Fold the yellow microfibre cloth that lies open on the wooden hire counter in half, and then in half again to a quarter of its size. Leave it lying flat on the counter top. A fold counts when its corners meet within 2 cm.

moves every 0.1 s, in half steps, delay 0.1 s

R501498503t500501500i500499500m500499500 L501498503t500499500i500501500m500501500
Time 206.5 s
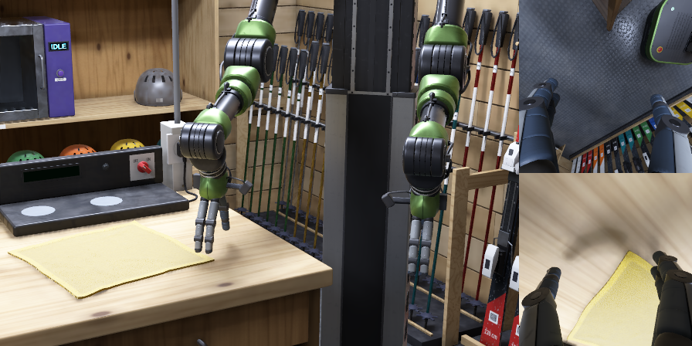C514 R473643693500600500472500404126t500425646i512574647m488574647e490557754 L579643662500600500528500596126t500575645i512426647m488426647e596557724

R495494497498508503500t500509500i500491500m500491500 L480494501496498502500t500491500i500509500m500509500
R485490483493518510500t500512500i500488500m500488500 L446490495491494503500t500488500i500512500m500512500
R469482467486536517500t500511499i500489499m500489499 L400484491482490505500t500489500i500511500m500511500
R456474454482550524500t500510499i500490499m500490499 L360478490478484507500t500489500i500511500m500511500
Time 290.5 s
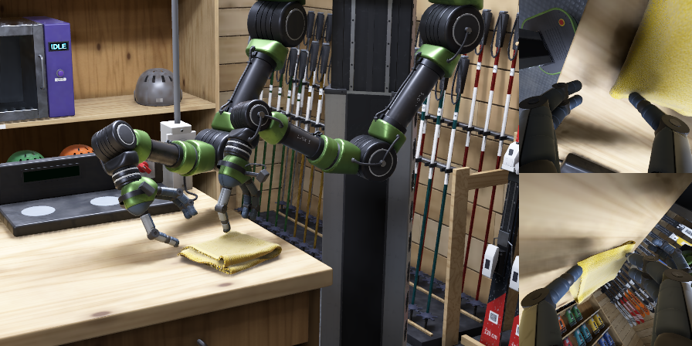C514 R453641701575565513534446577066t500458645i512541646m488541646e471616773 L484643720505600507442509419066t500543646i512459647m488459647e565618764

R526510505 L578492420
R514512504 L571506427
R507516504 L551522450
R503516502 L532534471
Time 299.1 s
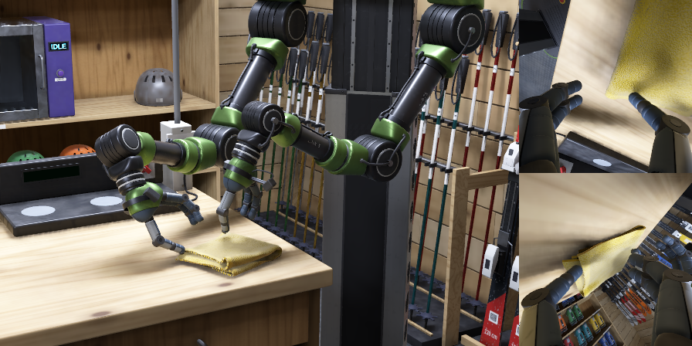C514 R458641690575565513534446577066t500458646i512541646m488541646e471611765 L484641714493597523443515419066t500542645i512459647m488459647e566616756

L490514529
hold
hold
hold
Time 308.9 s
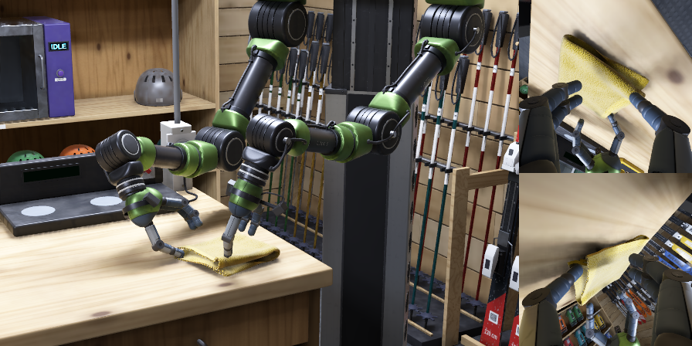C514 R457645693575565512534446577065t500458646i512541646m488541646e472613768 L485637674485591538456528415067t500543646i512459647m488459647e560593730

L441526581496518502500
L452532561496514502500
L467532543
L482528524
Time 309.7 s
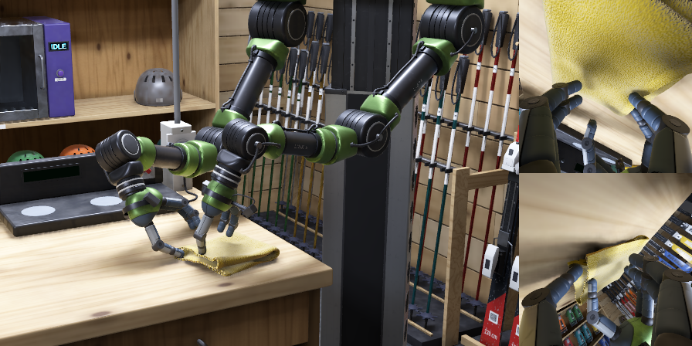C514 R457645693575565513534446577066t500458646i512541646m488541646e472613768 L472644689487592537446524420066t500542646i512459647m488459647e556597738

Rt500498499 L511500491
L514500486
L515500481
L517500482
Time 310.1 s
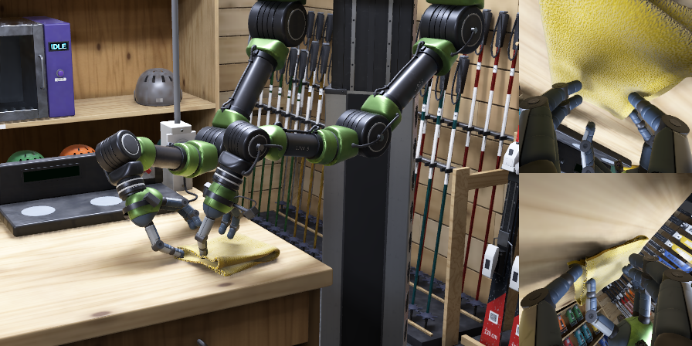C514 R457645693575565513534446577066t500458645i512541646m488541646e472613768 L473645688487592537446524420066t500542646i512459647m488459647e556597738

L518500481
L518498481
Rt500498501 L518498481
L517498482
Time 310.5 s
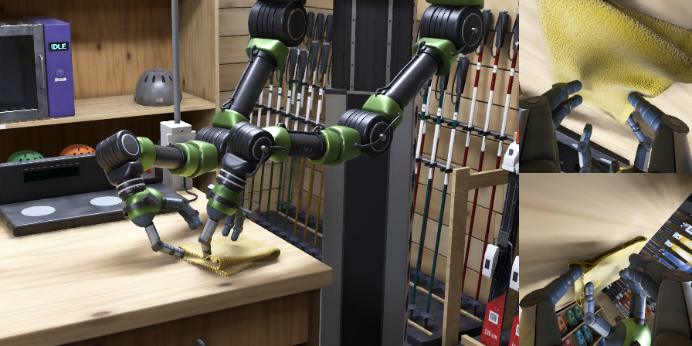C514 R457645693575565513534446577066t500458645i512541646m488541646e472613768 L475645685487592537445524420065t500541646i512459647m488459647e557596736

L516500484
L512500486t500502500
hold
hold
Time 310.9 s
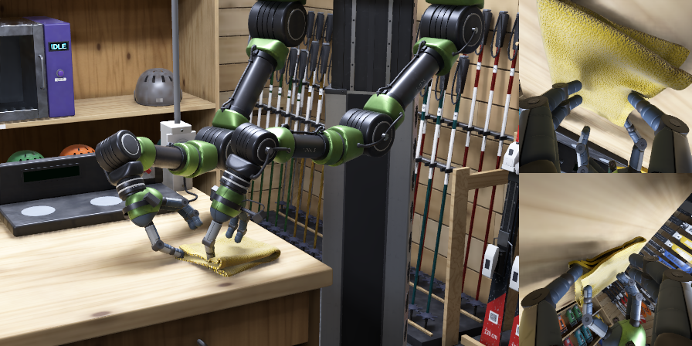C514 R457645693575565513534446577066t500458645i512541646m488541646e472613768 L477645682487592537445524420065t500541646i512459647m488459647e558595735

hold
hold
Lt500503500
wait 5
Lt500503500
hold
L504500501
hold
R502500501
R499496497
R496490492
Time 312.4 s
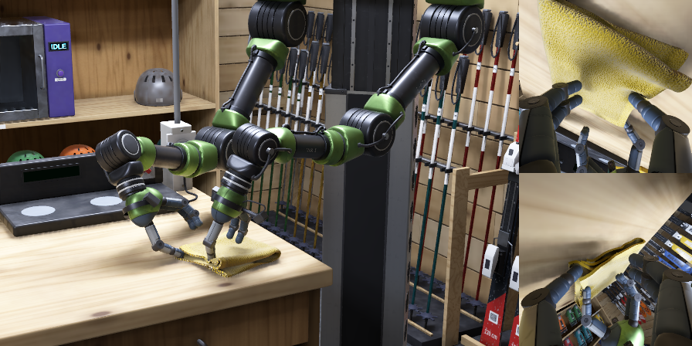C514 R457645693575565513534446577066t500458645i512541646m488541646e472613768 L478645681487592537445524420066t500542645i512459647m488459647e558595734

R491482489
R484476487
R472468491
R461466498t500501500
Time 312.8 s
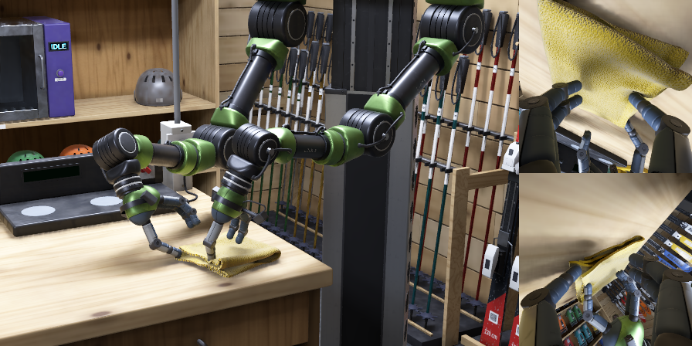C514 R455643691575565513534446577067t500456646i512541646m488541646e471611767 L478645681487592537446524420066t500542645i512459647m488459647e558595734

R451466508
R457472514t500502500
R472482513
R487490508
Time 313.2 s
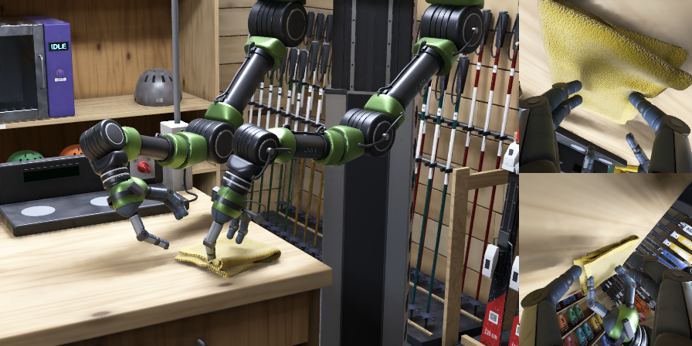C514 R448638692575565513534446577067t500457646i512541646m488541646e466607765 L478645681487592536446524420066t500543645i512459647m488459647e558595734

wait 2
Lt500501500
hold
L503494502
L503488502
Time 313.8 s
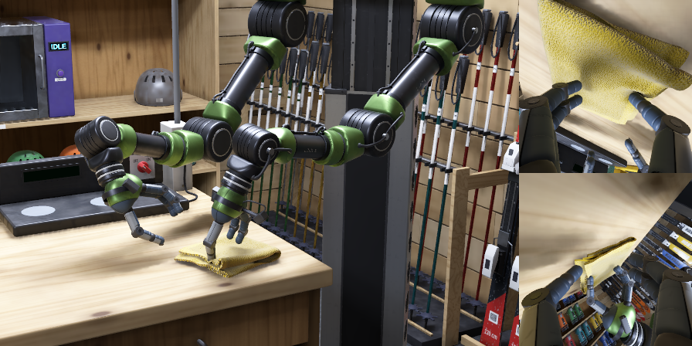C514 R446637693575565513534446577066t500458646i512541646m488541646e465606765 L478645681487592536446524420066t500543645i512459647m488459647e558595734

L503476502
L505462503
L511446505
L516436508t500499500
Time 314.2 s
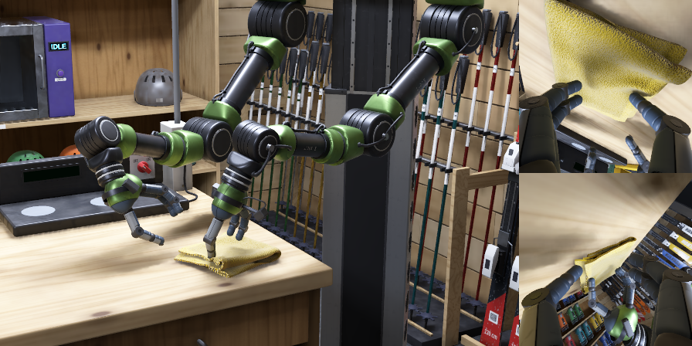C514 R446637693575565513534446577066t500458646i512541646m488541646e465607765 L478642681487592537446524420067t500543645i512459647m488459647e558595734

L516446508
hold
hold
R502498501 L503494502
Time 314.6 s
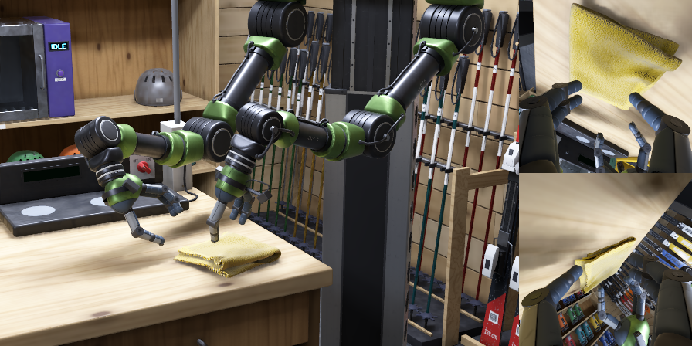C514 R446637693575565513534446577066t500458646i512541646m488541646e465607765 L480634682487592536446524420066t500543645i512459647m488459647e559596734

hold
hold
R511502512 L509502523501500503500
R520510523 L515506546501500506500
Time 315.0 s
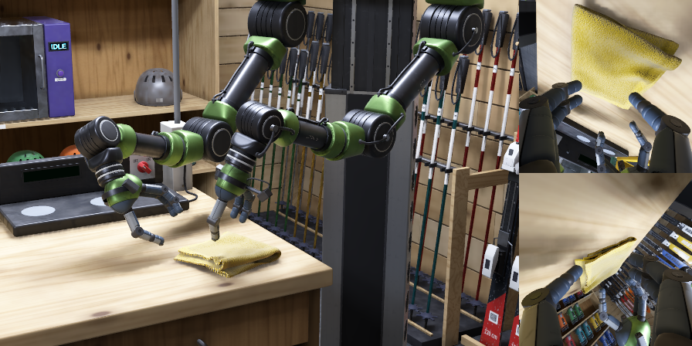C514 R446637692575565513534446577066t500458646i512541646m488541646e465606765 L480633682487592537446524420066t500543645i512459647m488459647e558596734

R534518535 L521514577504500508500
R544522539 L523518595505502511500
R549522535 L519522604505502511500
R547522527 L514526601505502511500
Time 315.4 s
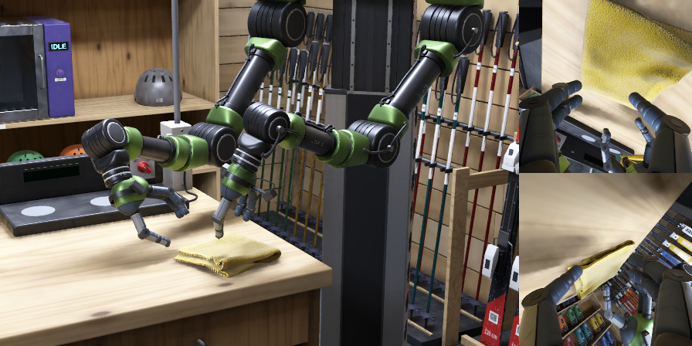C514 R450639697575565513534446577066t500458646i512541646m488541646e468611769 L482635691484591538445523420066t500543645i512459647m488459647e563605740

R540520515 L508526582504500508500
R533516505 L503526560504500505500
hold
L502510516
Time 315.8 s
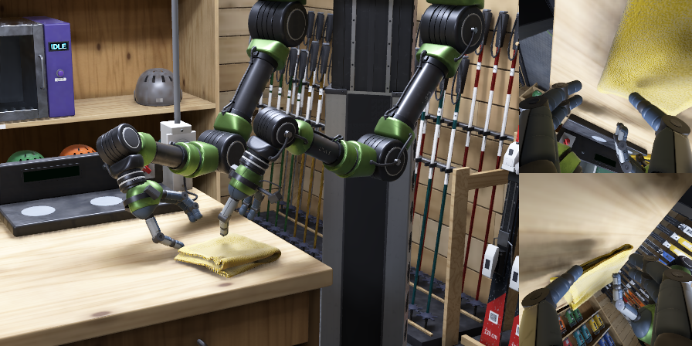C514 R457643700575565513534446577066t500458646i512541646m488541646e473616772 L484639705480589540443522421066t500543645i512459647m488459647e568614749

L501502506
hold
hold
R503498502
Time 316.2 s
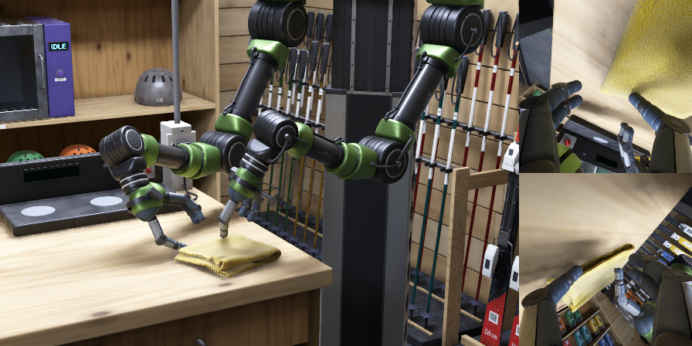C514 R458644699575565513534446577066t500458646i512541646m488541646e474617773 L483641707479589540443523421066t500543645i512459647m488459647e569615750

hold
R504498501
R508500498
R512502496
R516502494
R517500492
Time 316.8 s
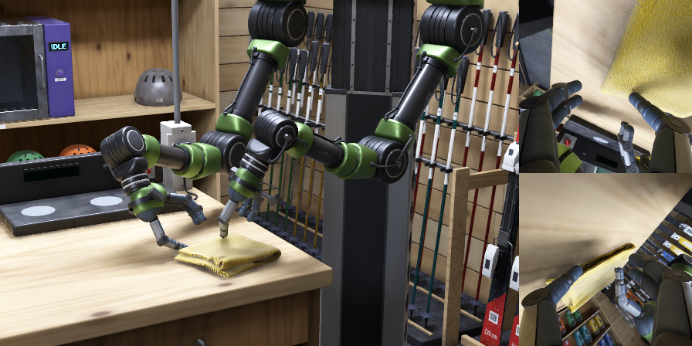C514 R459644699575565513534446577066t500458646i512541646m488541646e474617773 L483641707479589540443523421066t500543645i512459647m488459647e569615750

R518498491
R519498489
R516502491
R511506495
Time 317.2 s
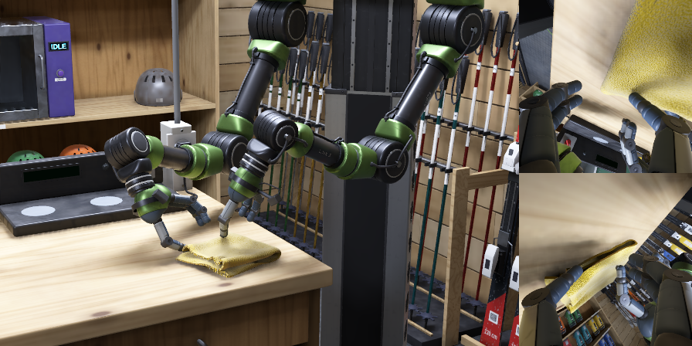C514 R461644697575565513534446577066t500458646i512541646m488541646e475617772 L483641707479589540443523421066t500543645i512459647m488459647e569615750

R506506499
hold
Rt500499500
hold
Rt500498500
hold
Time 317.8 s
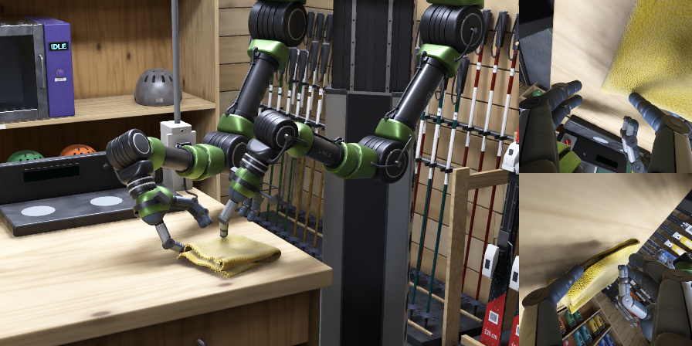C514 R462645696575565513534446577064t500459645i512541646m488541646e476617772 L483641707479589540443523421066t500543645i512459647m488459647e569615750

L502502501
Rt500497500 L502512501
L502520501
L502526501
Rt500497500 L503520502
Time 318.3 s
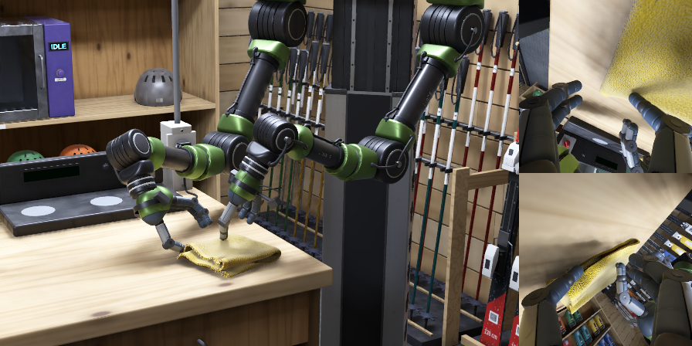C514 R462645696575565513534446577065t500459645i512541646m488541646e476617772 L483643707479589540443523421066t500543645i512459647m488459647e569615750

L505512503
L508504506
Rt500496500 L511502509
L513500513
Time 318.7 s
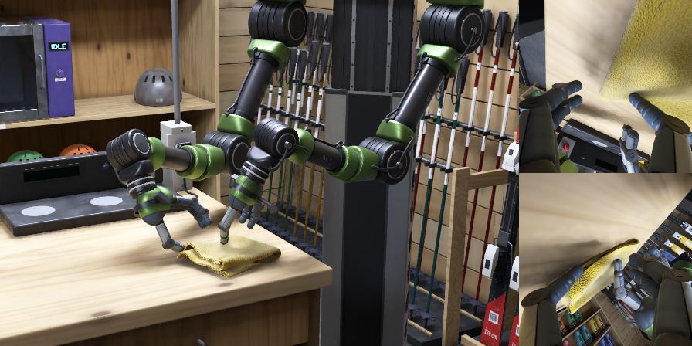C514 R462645696575565513534446577065t500459645i512541646m488541646e476617772 L484645708479589540443523421066t500543645i512459647m488459647e570616751

L513500516
L515500517502500501500
L517500518t500499500
L516500516
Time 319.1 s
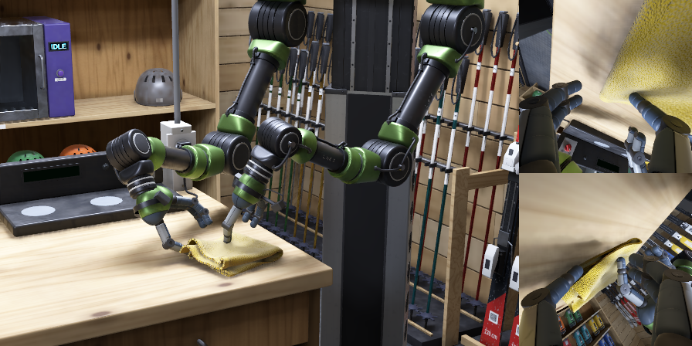C514 R462645696575565513534446577065t500459645i512541646m488541646e476617772 L486645710479589540443522421067t500543645i512459647m488459647e571618753

hold
Rt500495500
Lt500498501
Rt500495501
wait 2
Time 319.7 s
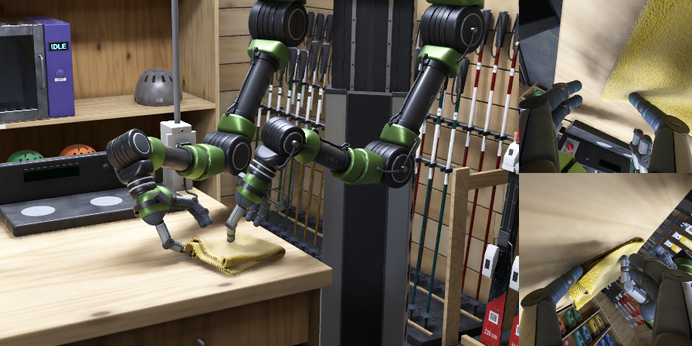C514 R462645696575565513534446577065t500458645i512541646m488541646e476617772 L487645711479589541443522421066t500542646i512459647m488459647e573619754

R501498503 Lt500499500
R498496506
R493494510 Lt500499499
R486494514
R479494520
R476494525
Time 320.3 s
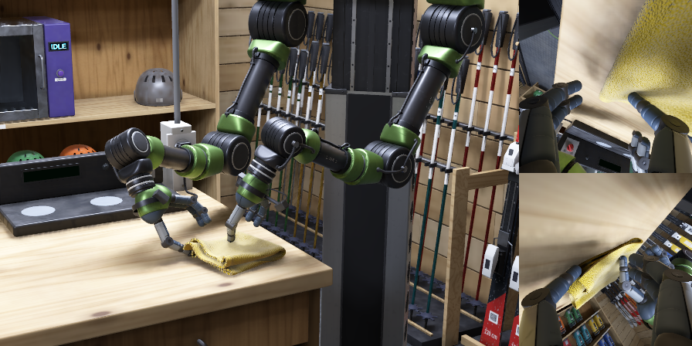C514 R461644697575565513534446577068t500455646i512541646m488541646e475617772 L487645711479589541443523421065t500541645i512459647m488459647e573619754

R471490526t500500499
R464486524t500503499
R458476513
R453470502t500503500 Lt500500501
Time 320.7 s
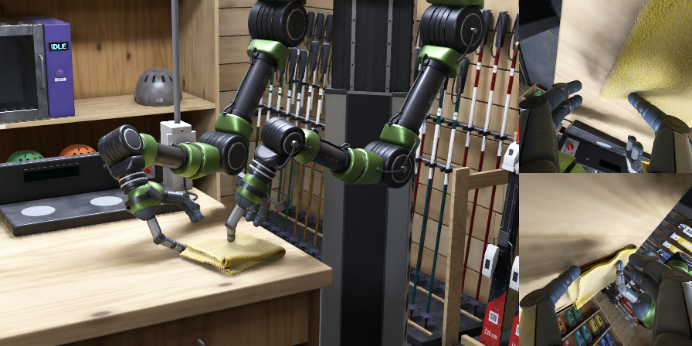C514 R457643701575565513534446577069t500454646i512541646m488541646e473617773 L487645711479589541443523421065t500541645i512459647m488459647e573619754

R456466487
R463468480
R476476482 Lt500501500
hold
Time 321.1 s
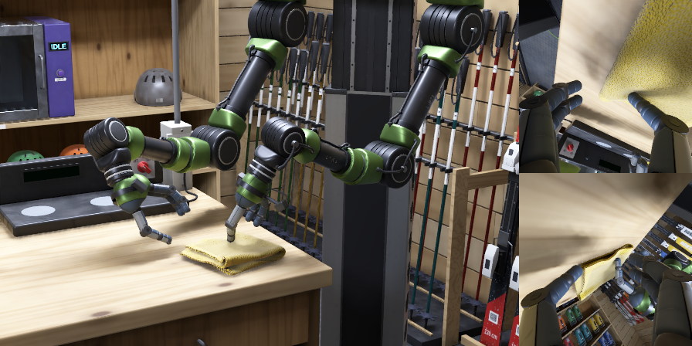C514 R449639700575565513534446577066t500458645i512541646m488541646e468612771 L487645711479589541443523421065t500541646i512459647m488459647e573619754

hold
hold
hold
R504498501 L502490501
R508498498 L501480498
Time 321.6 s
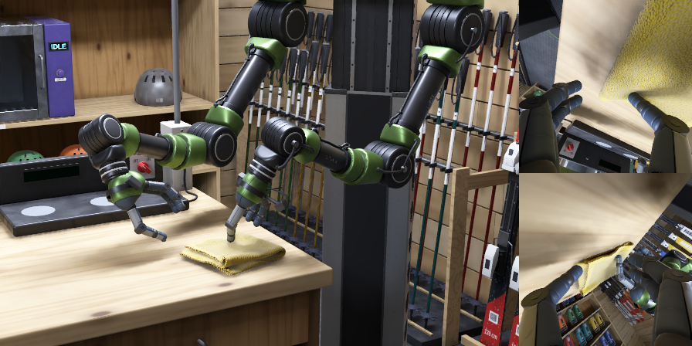C514 R447637699575565513534446577066t500458645i512541646m488541646e467611769 L487645711479589541443523421066t500542646i512459647m488459647e573619754

R516500494 L497466483499500497500
R526500491 L493460464498500496500
R538504487 L481464439496500492500
R544506484 L471474418495500489500
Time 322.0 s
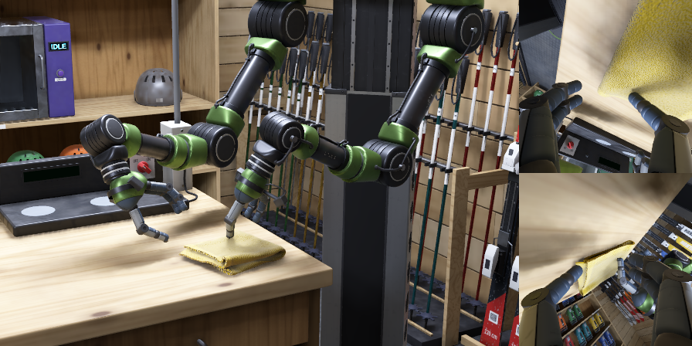C514 R449637698575565513534446577066t500458645i512541646m488541646e467611769 L486641709480589541443523421066t500542646i512459647m488459647e571617752

R549508485 L461490411495500489500
R545510487 L459502415495498489500
R537512491 L465512433496498492500
R528512495 L475516454494498494500
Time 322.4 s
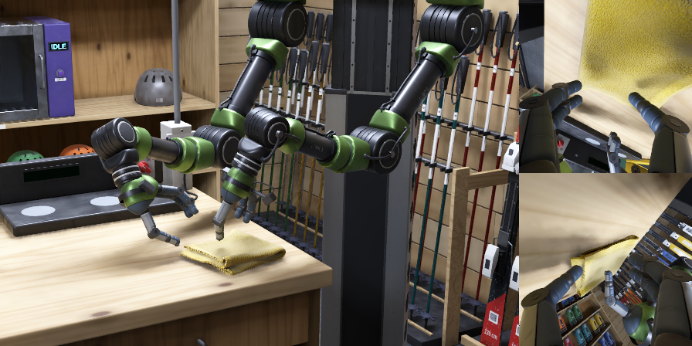C514 R455638695575565513534446577066t500458645i512541646m488541646e471613769 L482639697484591539444524421066t500542646i512459647m488459647e562606743

R516508498 L487514477
hold
hold
hold
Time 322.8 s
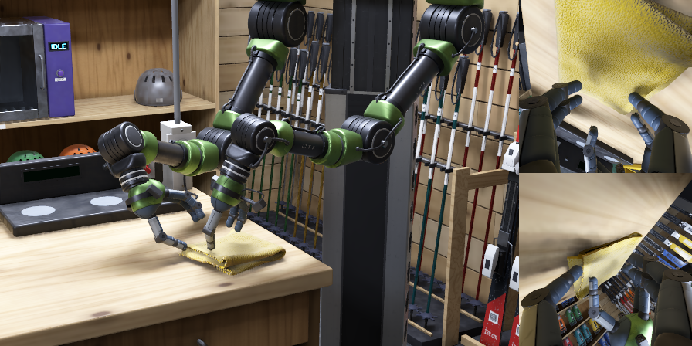C514 R458641694575565513534446577066t500458645i512541646m488541646e473614769 L477641690487592537446525420066t500542646i512459647m488459647e559600739

hold
R503506502 L502502501
R504514501 L502508501
R506522502 L503510502
R504524501 L503512502
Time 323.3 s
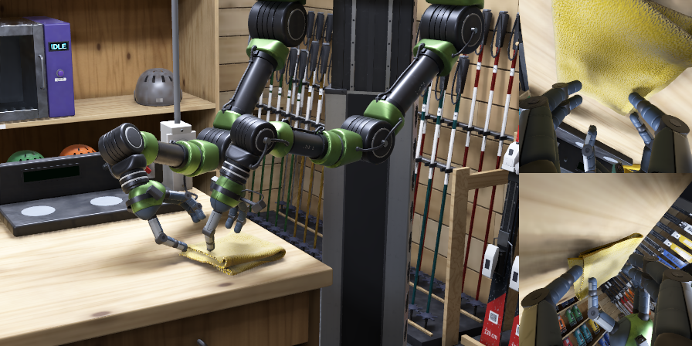C514 R459642694575565513534446577066t500458645i512541646m488541646e473614769 L477642689487592536446524419066t500542646i512459647m488459647e559600739

R504518501 L503512502
L503512502
L504508501
Rt500499500 L507504497
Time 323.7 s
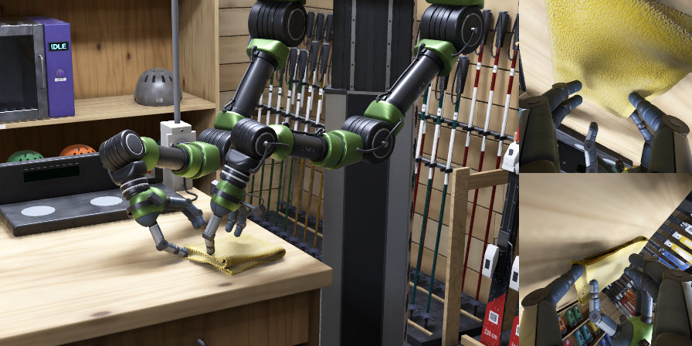C514 R459645694575565513534446577065t500459645i512541646m488541646e473614769 L477644689487592536446524419066t500542646i512459647m488459647e559601739

L508502491
L512502486
Rt500498500 L514500483
L515500481
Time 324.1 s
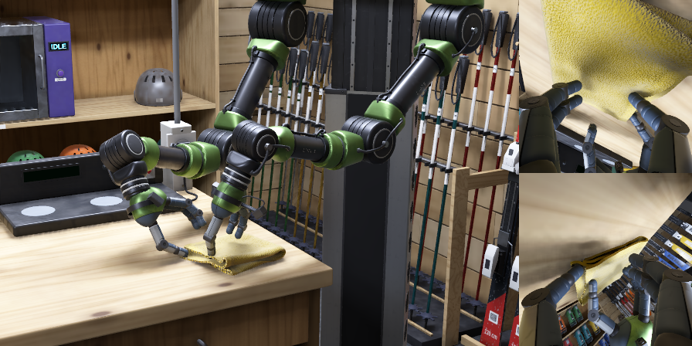C514 R459645694575565513534446577065t500459645i512541646m488541646e473614769 L477645688487592536446524419066t500542646i512459647m488459647e559601739

L515498481
L515498481
Rt500498500 L514498483
L512500486
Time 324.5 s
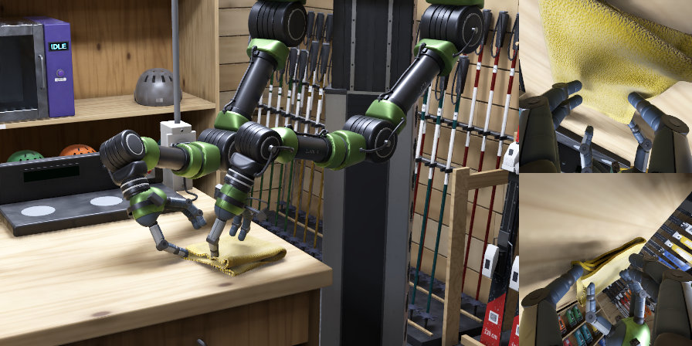C514 R459645694575565513534446577065t500459645i512541646m488541646e473615769 L479645685487592536446524419065t500541646i512459647m488459647e560600737

Rt500497500 L508500491
Lt500501499
hold
hold
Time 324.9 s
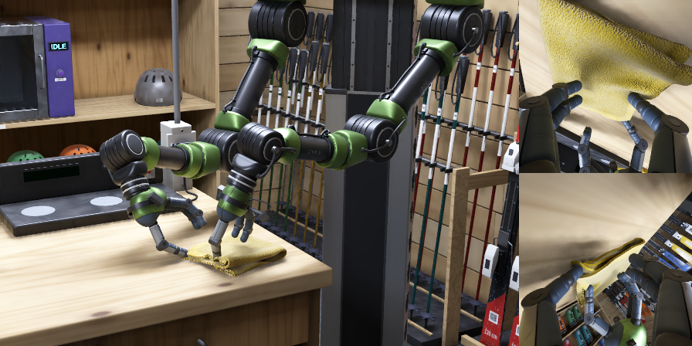C514 R459645694575565513534446577065t500458645i512541646m488541646e473615769 L480645683487592536446524420065t500541645i512459647m488459647e560599736

Lt500502500
hold
R502498501t500497501 Lt500502501
R499492502
R494486501 Lt500502501
R487478501
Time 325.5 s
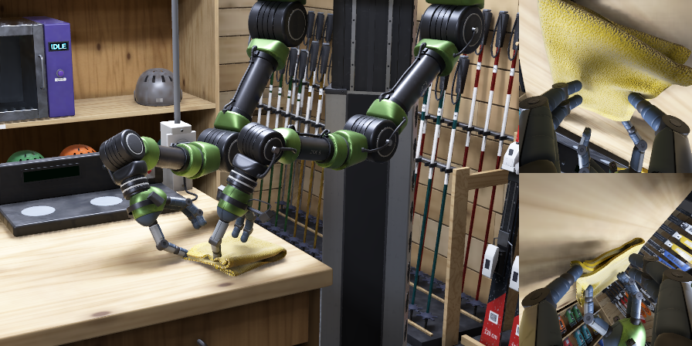C514 R459644694575565513534446577066t500457646i512541646m488541646e473614769 L480645683487592536446524419065t500542645i512459647m488459647e560599736

R477472502
R463468504t500501499 Lt500502500
R455470503 L503496502
R453472502t500502499 L503488502
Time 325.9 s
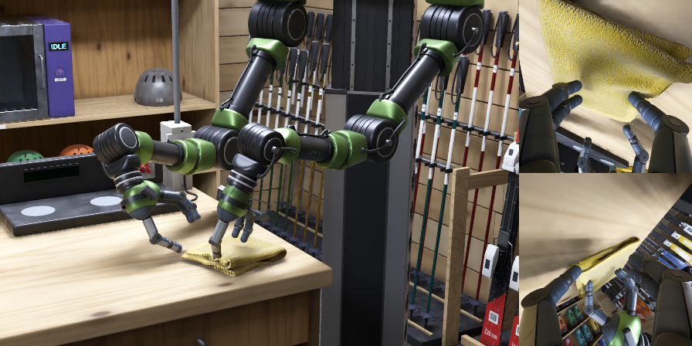C514 R455640694575565513534446577067t500456646i512541646m488541646e471613768 L480645683487592536446524419066t500542646i512459647m488459647e560599736

R461478500t500501500 L504478505t500502500
R474484499 L506466509
L507456519
L509454533t500499500
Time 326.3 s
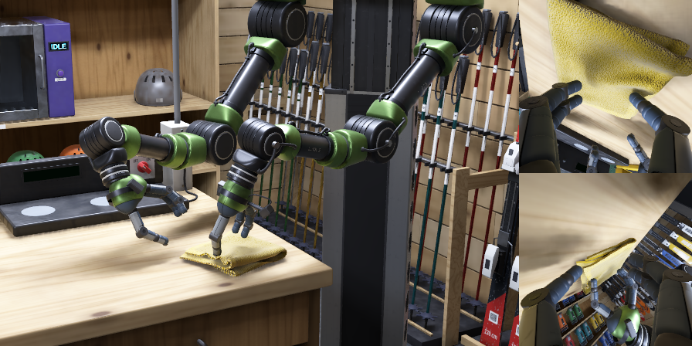C514 R448637694575565513534446577066t500458645i512541646m488541646e467609766 L481642684487592536446524419067t500543646i512459647m488459647e560599736

L507460536
L507476529
L504488515
hold
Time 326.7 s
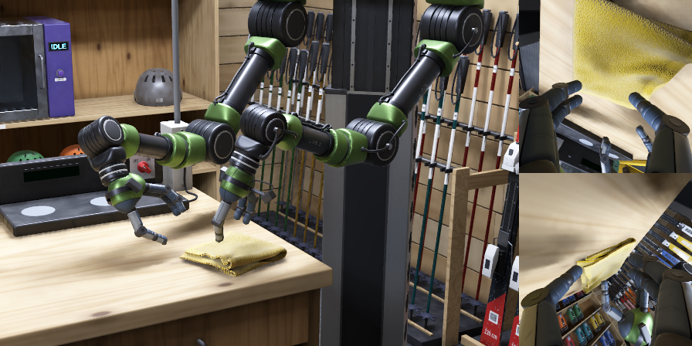C514 R448637694575565513534446577066t500458645i512541646m488541646e466608766 L482636688487592536446524419066t500543646i512459647m488459647e561602739

hold
hold
R515502510 L509500526502500504500
R529508522 L518504553503502507500
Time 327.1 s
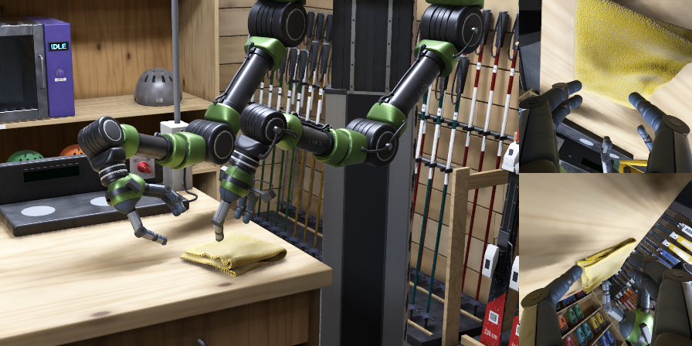C514 R448637694575565513534446577066t500458645i512541646m488541646e466608766 L482636689487592536446524419066t500543646i512459647m488459647e561602739

R545516530 L523510580505502511500
R554520531 L525514592507502512500
R557520526 L524518586507502512500
R554520517 L522520572505502511500
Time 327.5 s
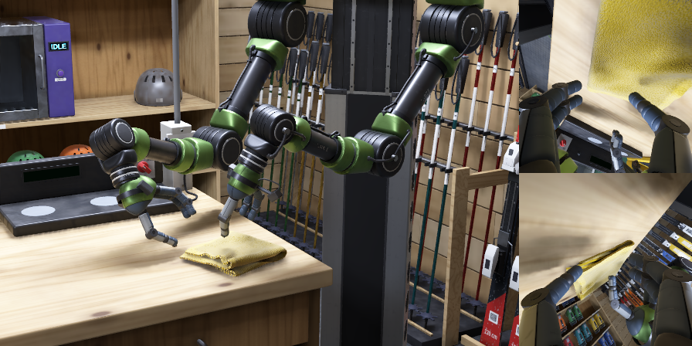C514 R454640698575565513534446577066t500458645i512541646m488541646e470613770 L485637700482591539444523420066t500543646i512459647m488459647e566610745

R544514506 L514518551
R537510496 L509514530502500504500
R527504492
R522502488
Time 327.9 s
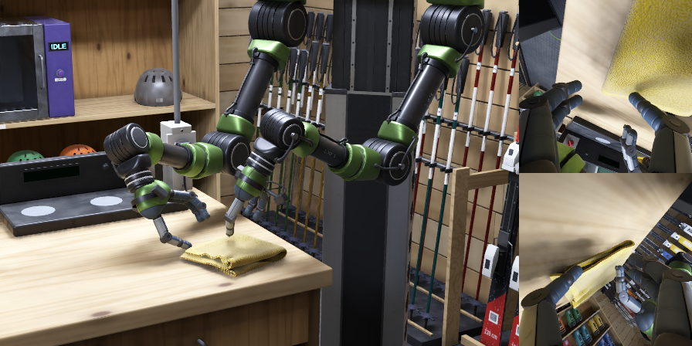C514 R461642699575565513534446577066t500458645i512541646m488541646e475617773 L487640708479589540443522421066t500543646i512459647m488459647e571617751

R519500489
R517500489
R511506495
R506510499
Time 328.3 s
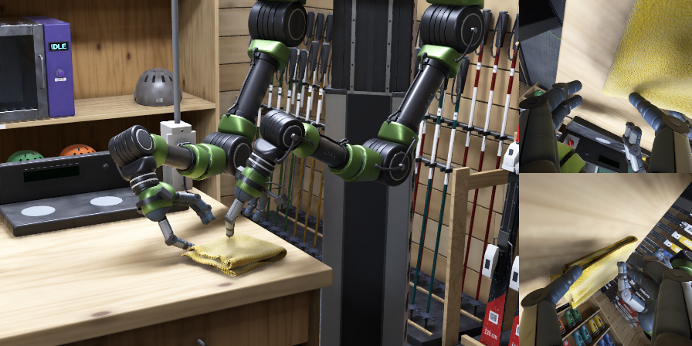C514 R464643697575565513534446577066t500458645i512541646m488541646e476617772 L487641708479589541443523421066t500543646i512459647m488459647e571617751

R503510502
R502506501
hold
hold
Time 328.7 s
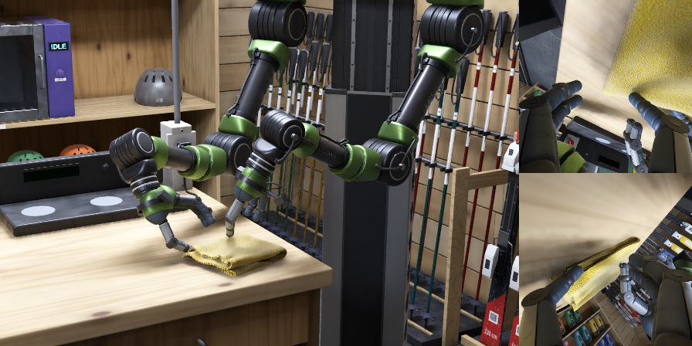C514 R464644696575565513534446577065t500458645i512541646m488541646e477618772 L487641708479589541443523421066t500543646i512459647m488459647e571617751

hold
R503502502 L502506501
L502516501
R503502502 L502524501
Rt500498500 L503526502
L505518503
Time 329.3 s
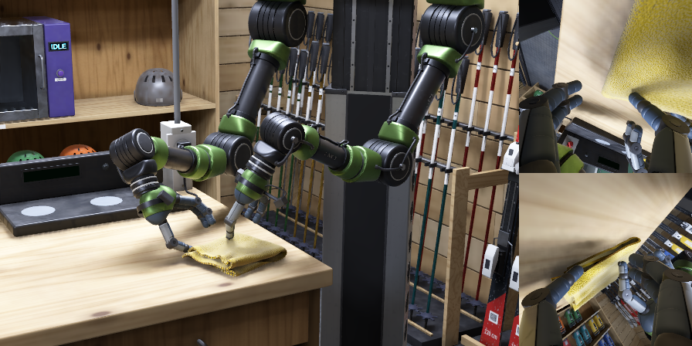C514 R464645696575565513534446577065t500459645i512541646m488541646e477618772 L487643708479589541443523421066t500543646i512459647m488459647e571617752

L507508504
L510502507
Rt500497500 L512500508
L513500509
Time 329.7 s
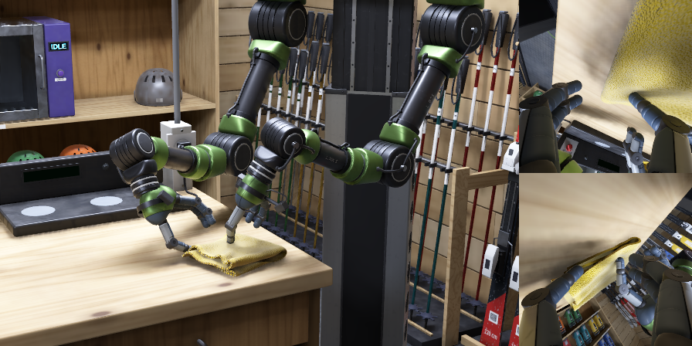C514 R464645696575565512534446577065t500459645i512541646m488541646e477618772 L487645709479589541443522421066t500543646i512459647m488459647e572618752

L513500509t500499500
L512500508
hold
Lt500498500
